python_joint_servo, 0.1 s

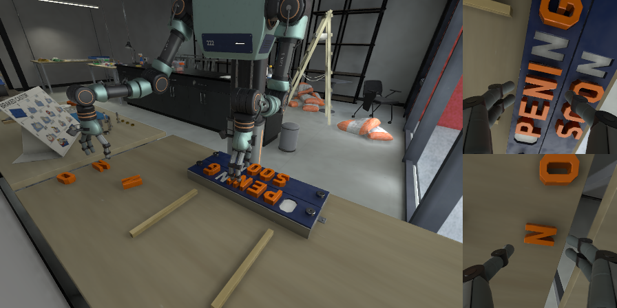R joints 23 15 69 13 -92 78, 534 -365 71, 0 -1 -100, 12 -99 1, 82, tips 0 -50 145, 12 49 147, -12 49 147. L joints -4 -4 111 -4 -107 1, 394 220 103, 0 0 -100, -100 -5 0, 79, tips 0 49 145, 12 -48 147, -12 -47 146. Torso joints 906. Base. Camera 944 471 479, -78 -42 -46, -48 88 3
right.servo_j([0.400, 0.270, 1.198, 0.233, -1.610, 1.356])
right.gripper.move(0.082)
right.move_thumb(0.000, -0.050, 0.145)
right.move_index(0.012, 0.049, 0.147)
right.move_middle(-0.012, 0.049, 0.147)
left.servo_j([-0.063, -0.070, 1.931, -0.072, -1.862, 0.020])
left.gripper.move(0.079)
left.move_thumb(0.000, 0.049, 0.145)
left.move_index(0.012, -0.048, 0.147)
left.move_middle(-0.012, -0.047, 0.146)
torso.move(0.906)
base.move(0.000, 0.000, 0.000)

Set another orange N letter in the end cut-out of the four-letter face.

right.servo_j([0.399, 0.269, 1.199, 0.230, -1.605, 1.351])
right.move_index(0.012, 0.050, 0.146)
right.move_middle(-0.012, 0.050, 0.147)
left.servo_j([-0.058, -0.072, 1.936, -0.074, -1.873, 0.019])
left.move_index(0.012, -0.048, 0.146)
